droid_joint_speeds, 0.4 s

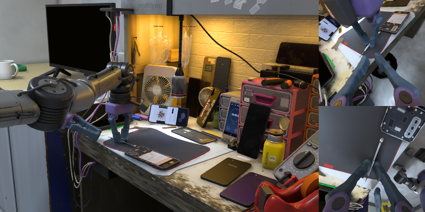R joints 84 -6 -66 27 64 -95 -72, 659 -60 17, 0 0 -100, -98 -21 0, 8. L joints 63 27 -73 100 -147 47 41, 598 -9 31, 66 -55 -51, -63 -78 1, 14. Torso joints 20. Camera 111 -882 386, 63 73 -26, 76 -65 2

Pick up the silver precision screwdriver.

[-0.07, 0.17, -0.01, 0.37, 0.02, -0.08, -0.50, 0.91, -0.01, -0.17, 0.01, 0.07, -0.17, 0.45, 0.27, 0.85, 0.000]
